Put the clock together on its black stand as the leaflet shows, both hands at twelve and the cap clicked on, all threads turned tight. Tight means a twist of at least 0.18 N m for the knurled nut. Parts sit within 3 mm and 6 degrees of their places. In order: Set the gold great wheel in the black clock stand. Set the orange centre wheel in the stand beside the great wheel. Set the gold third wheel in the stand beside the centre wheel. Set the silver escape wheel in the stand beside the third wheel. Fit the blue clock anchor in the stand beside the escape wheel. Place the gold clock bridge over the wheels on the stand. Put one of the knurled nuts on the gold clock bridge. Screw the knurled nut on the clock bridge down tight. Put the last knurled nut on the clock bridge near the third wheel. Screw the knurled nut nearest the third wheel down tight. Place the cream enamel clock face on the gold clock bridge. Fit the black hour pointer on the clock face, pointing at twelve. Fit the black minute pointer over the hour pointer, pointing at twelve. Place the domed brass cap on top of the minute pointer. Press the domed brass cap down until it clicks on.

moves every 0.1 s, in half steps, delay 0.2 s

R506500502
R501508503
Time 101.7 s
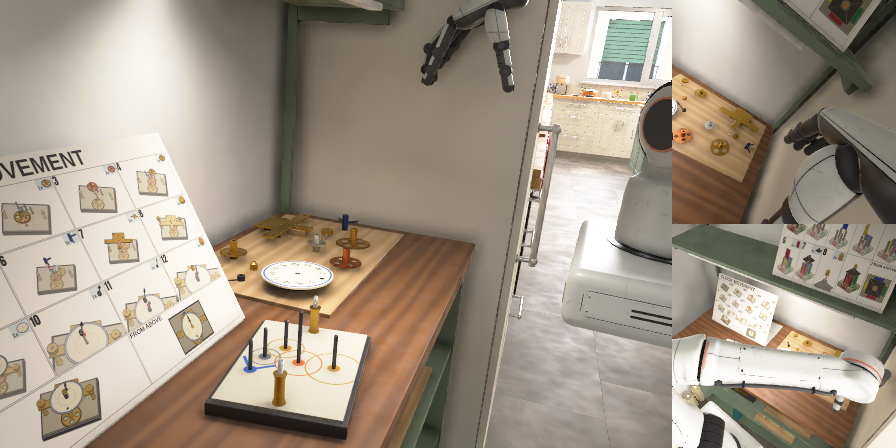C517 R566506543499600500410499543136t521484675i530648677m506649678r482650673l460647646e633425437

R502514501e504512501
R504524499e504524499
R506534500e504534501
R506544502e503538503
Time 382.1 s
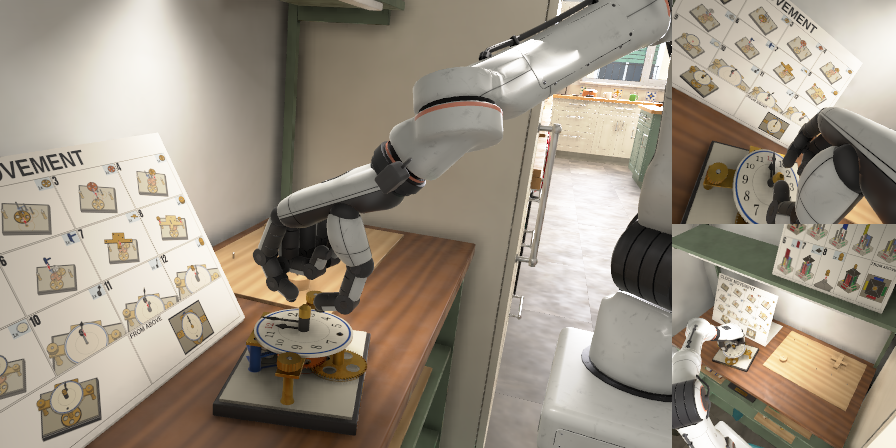C517 R496573407495600503412494547010t524544655i525589657m509562602r486557592l469556584e623475442

R504506501
hold
hold
R502500501t500503500i500497500
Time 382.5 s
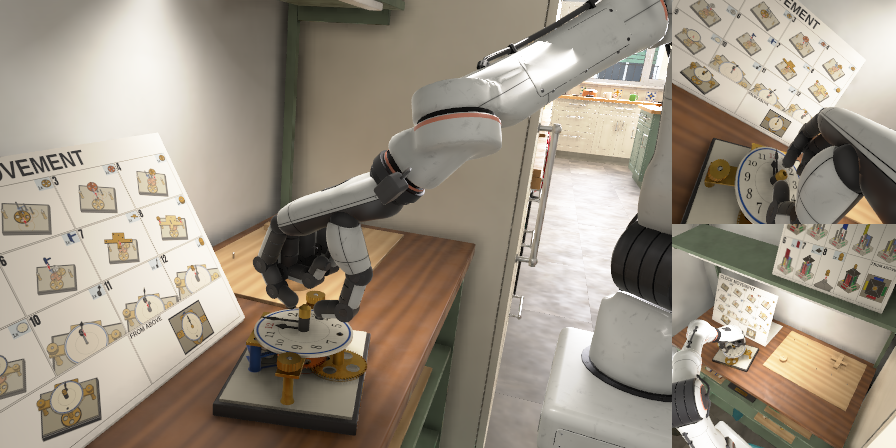C517 R496576407495600503412494547010t524544655i525589657m509562605r486557593l470556585e622475442

Rt500505500i500495500
Ri500495500
Rt500503500i500495500
Rt500502500i501495500
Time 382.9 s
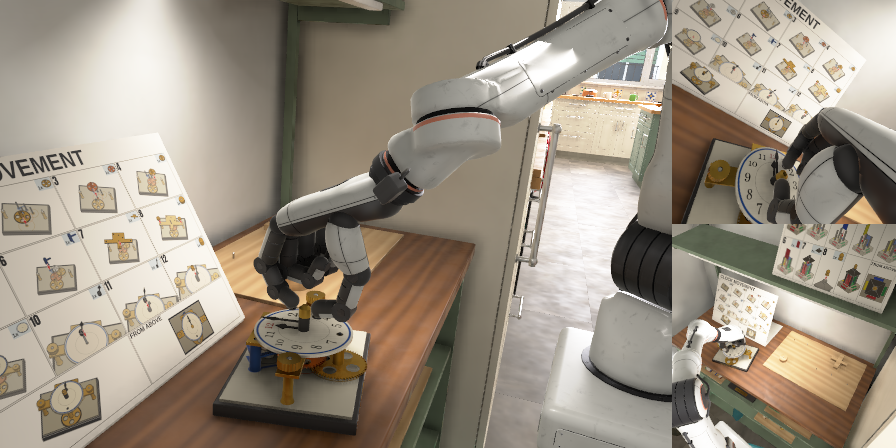C517 R496576407495600503412494547005t524548654i525586657m509562605r486557593l470556585e622475442

Rt500502500i501495500
Rt500503500i500499499
Rt500504500i500500499
Rt500500499i500497498
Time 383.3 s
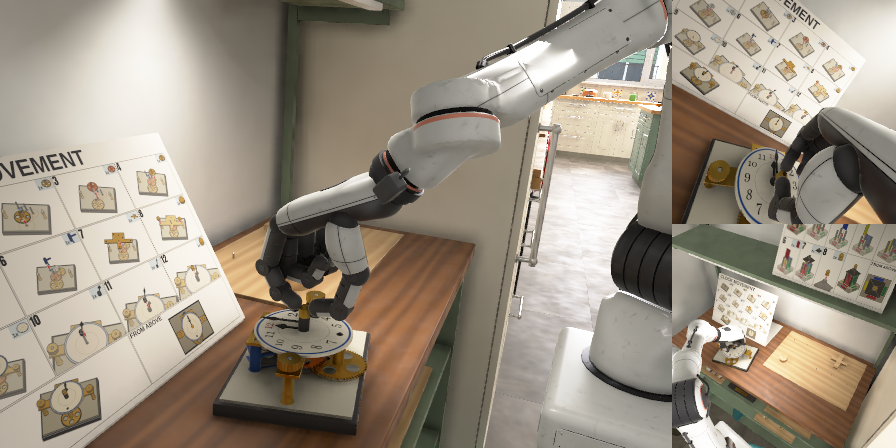C517 R496575407495600503412494547000t524550655i526582658m509562605r486557593l470556585e622475442

Rt501502498i501494498m500500496r500501496l501500496
R504500501m500499495r500500496
R504498501m500500495r500500496l501501496
R506496502m500500495r500500496l501501496
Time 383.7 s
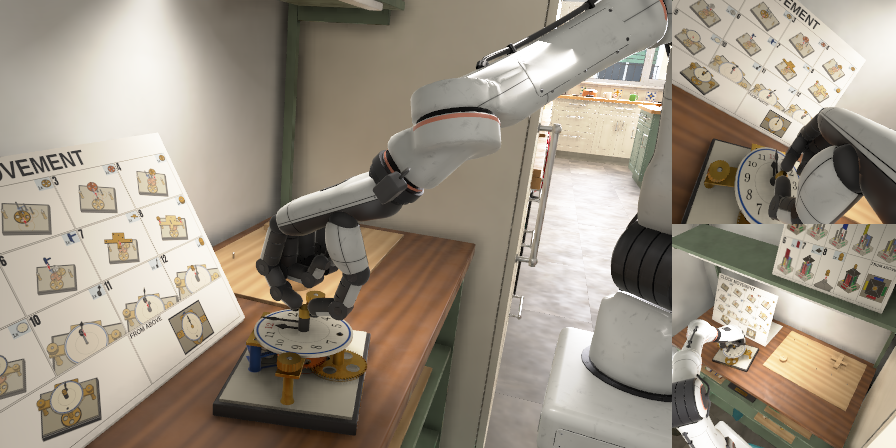C517 R496575407495600503412494547000t524551654i526581657m509562603r486557591l470556582e622475442

R506494502t500502499m500500495r500500496
R506494502m500500496r500501496l500501497
Rm500500496r499501496l500501497
R504494499m500501496l500501497
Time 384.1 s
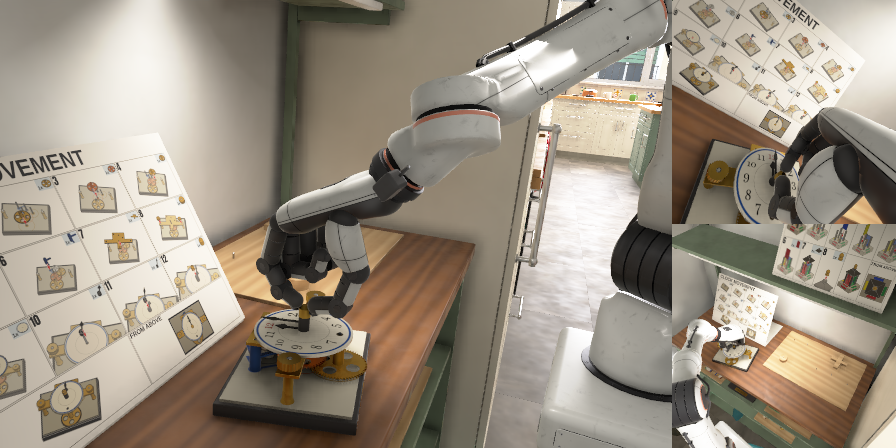C517 R496575407495600503412494547000t525551654i526580657m509561597r486557586l470557578e622475442

Rr499501498
hold
Rm500501499r500502499
R506498502
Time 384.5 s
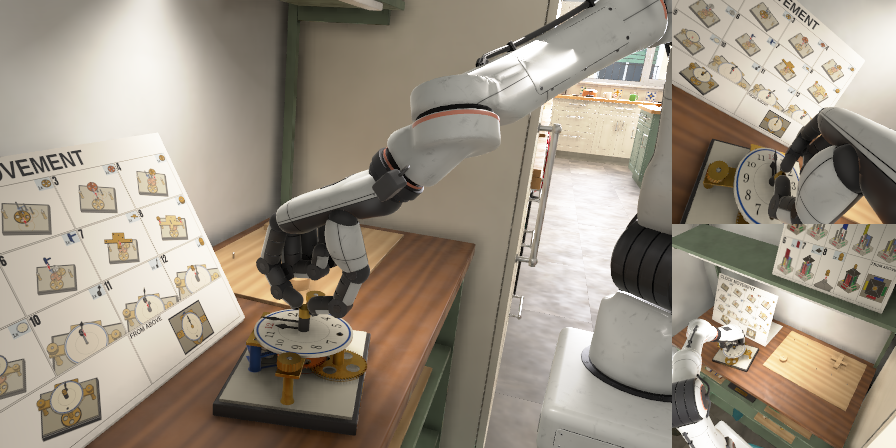C517 R496575407495600503412494548000t525551654i526580657m509562592r486558583l469558575e622475442

R504502501i500497498l500500499
Rt500501500i500499500r500499500l500501500
Rt500499500i500501500m500499501l500500501
Ri500502500l500500501
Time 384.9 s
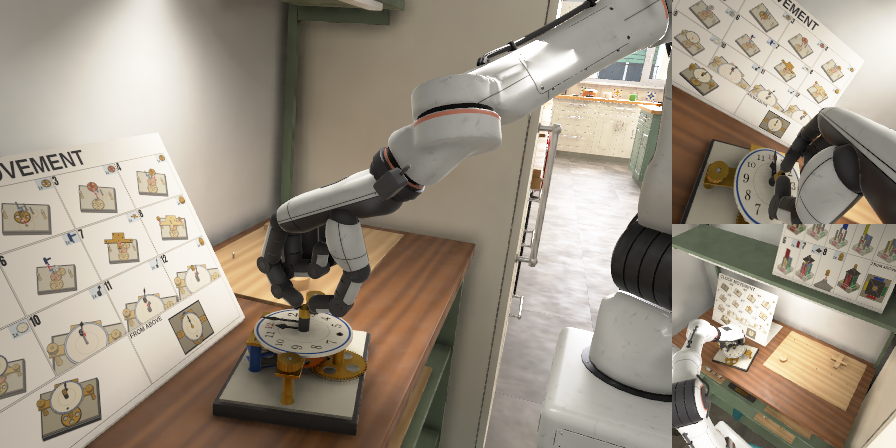C517 R496575407495600503412494547000t525551654i526581657m509563591r486560582l469558574e622475442

Rt500497500i500503500
Rt500497500i500503500
R504500501t500496500i499505500m500500503r500499502l501499502
Rt500498501i499503500m500499507r500499506l500500503
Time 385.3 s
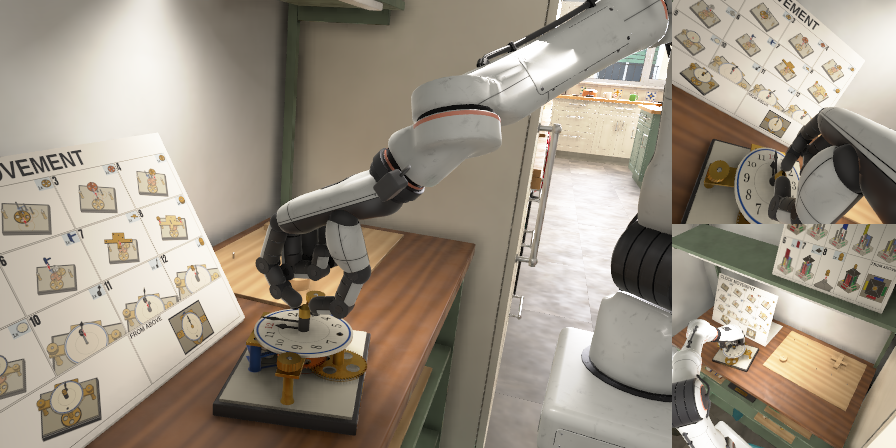C517 R496575407495600503412494547002t524550654i526583657m509562592r486559582l469558575e622475442

Rm500500509r500499506l501498507
Rm499500508r500500503
Rm499500503r500500503l501498504
Rm500500503r500500503l500500502
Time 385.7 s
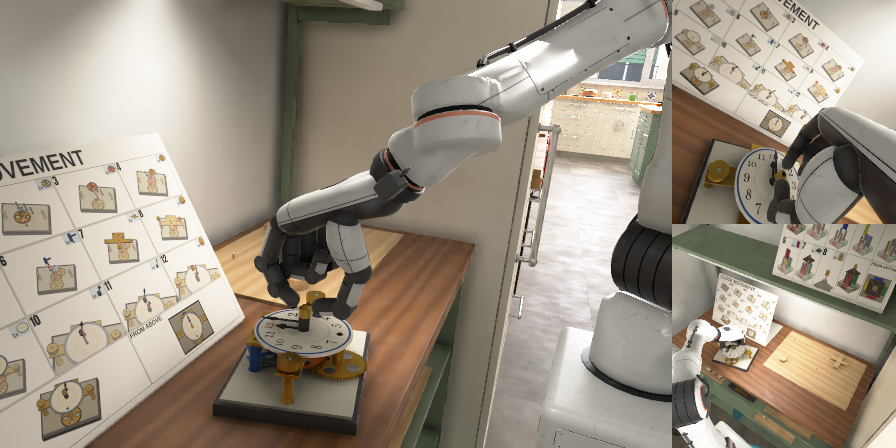C517 R496575407495600503412494547006t524547655i525587657m509562600r486557588l469557580e622475442

Rm500500503l501500502
Rr500500503
Rr500500503
R504498501t500497500i500502499l500500501
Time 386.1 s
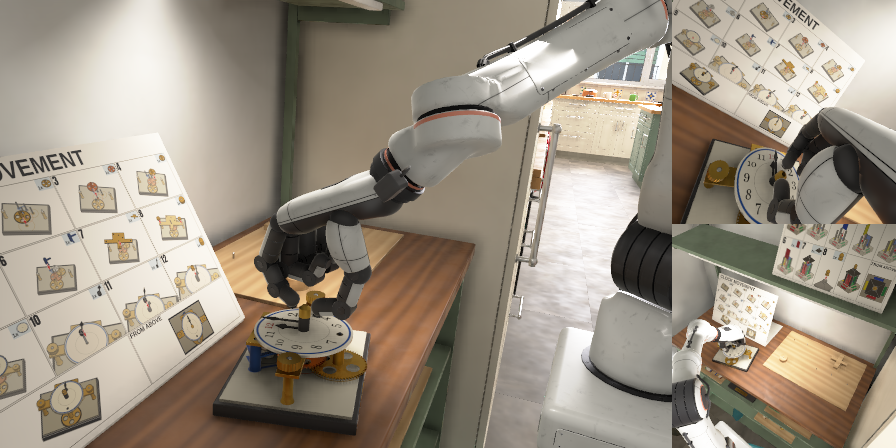C517 R496575407495600503412494547006t524547655i525587657m509561605r486557591l470556584e622475442

R504486501t500492500i499507499
R505468504t499486501i499512499
R511442512500496500500t498484507i497516507
R520426526500492500500t494488510i498510509
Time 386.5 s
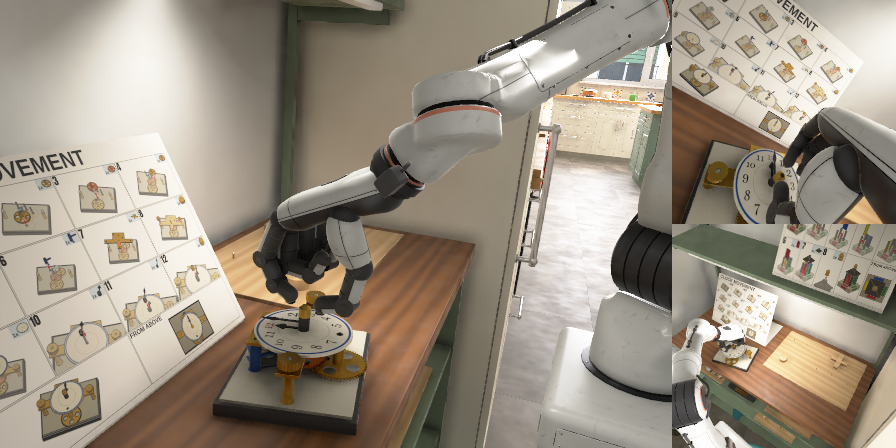C517 R496573407495600503412494547014t524542655i524592656m509561605r486557594l470556585e623475442

R530424547500488500500
R536438559500486500500t497498503i499503504
R531456551500488500500
R522474533500492500500t501500500
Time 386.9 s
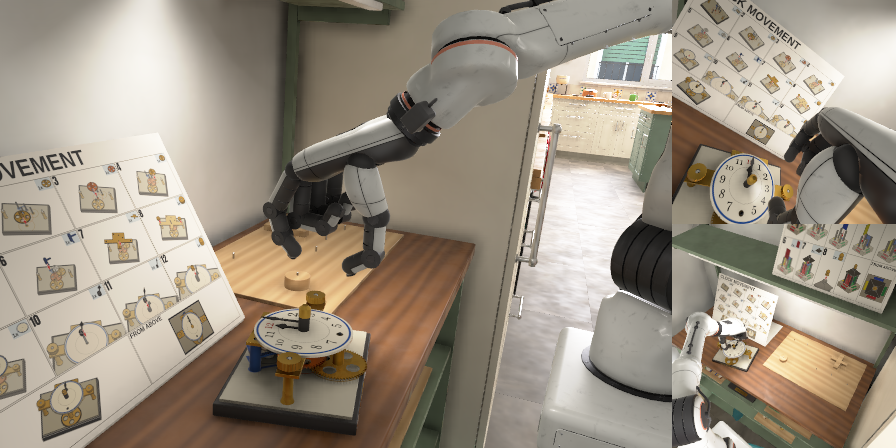C517 R500558414494600502409494541035t519527665i522605665m509561605r486557594l470556585e632475447

R512490515t503499501
R507496505
hold
hold
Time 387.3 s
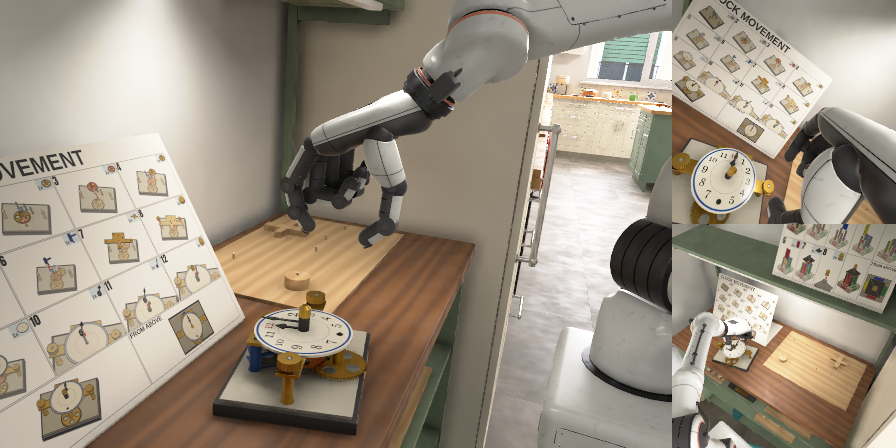C517 R504553420494600502407494536036t520527665i521607667m509561605r486557594l470556585e642476450

hold
hold
hold
hold
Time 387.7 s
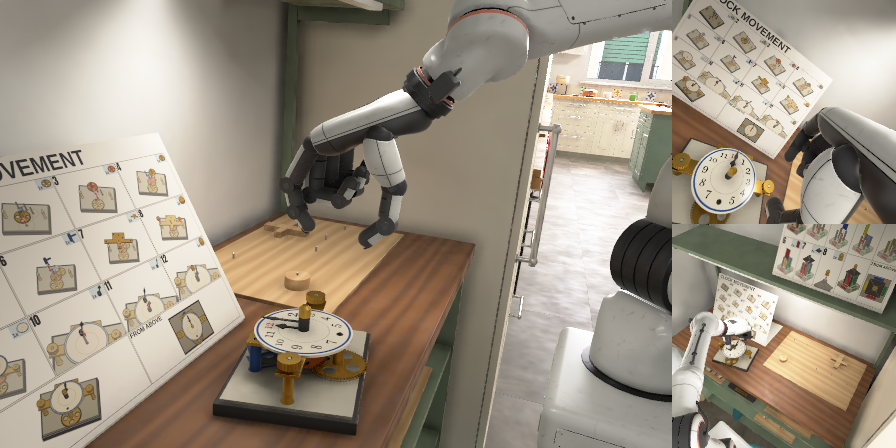C517 R504553420494600502407494537037t522526666i521607667m509561605r486557594l470556585e642476450

hold
hold
hold
hold
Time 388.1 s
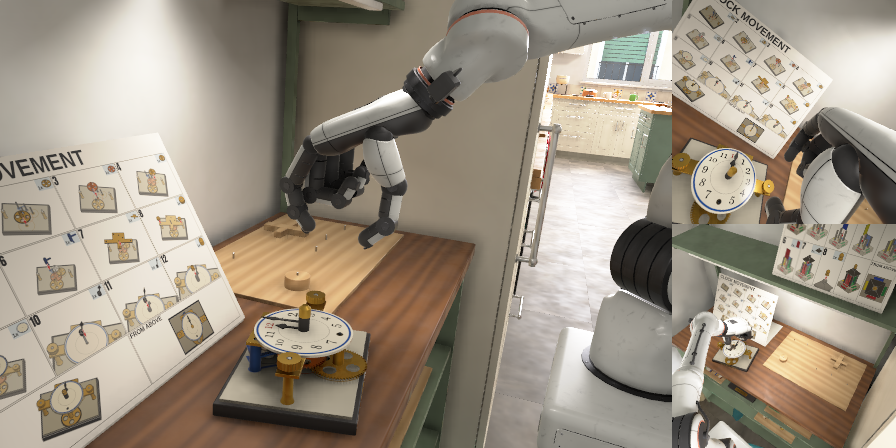C517 R504553420494600502407494537037t522526666i521607667m509561605r486557594l470556585e642476450

hold
hold
hold
hold
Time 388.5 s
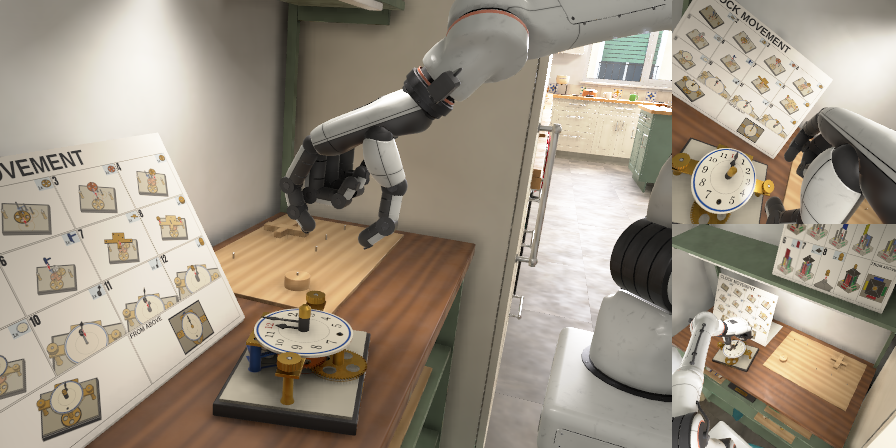C517 R504553420494600502407494537037t522526666i521607667m509561605r486557594l470556585e642476450

hold
hold
hold
hold
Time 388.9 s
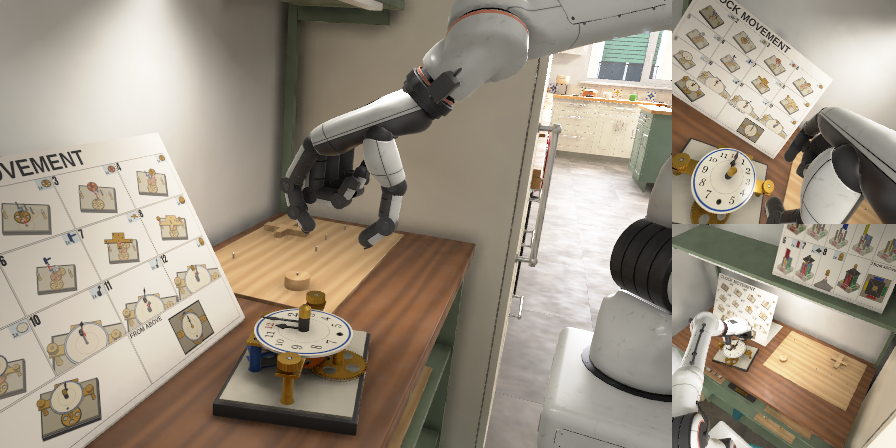C517 R504553420494600502407494537037t522526666i521607667m509561605r486557594l470556585e642476450

done
